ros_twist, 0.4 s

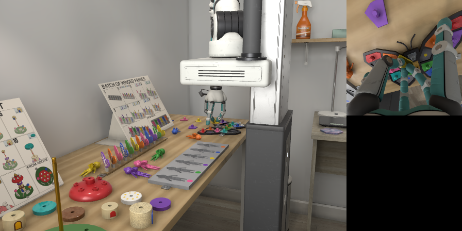R 213 -332 54, 1 -1 -100, -97 -24 -1, 8, tips 0 -12 145, 100 -33 140, 7 9 145, -7 10 145, -93 -30 144. Base. Camera -257 1154 407, 42 -88 -21, -91 -42 -2

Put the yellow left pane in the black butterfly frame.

twist: {linear: {x: -0.041, y: 0.027, z: -0.047}, angular: {x: 0.00, y: 0.00, z: 0.00}}
gripper: {position: 0.000}
thumb: {thumb_x: 0.000, thumb_y: 0.000, thumb_z: 0.000}
index: {index_x: 0.000, index_y: 0.000, index_z: 0.000}
middle: {middle_x: 0.000, middle_y: 0.000, middle_z: 0.000}
ring: {ring_x: 0.000, ring_y: 0.000, ring_z: 0.000}
little: {little_x: 0.008, little_y: 0.003, little_z: 0.003}
cmd_vel: {linear: {x: 0.000, y: 0.000}, angular: {z: 0.000}}
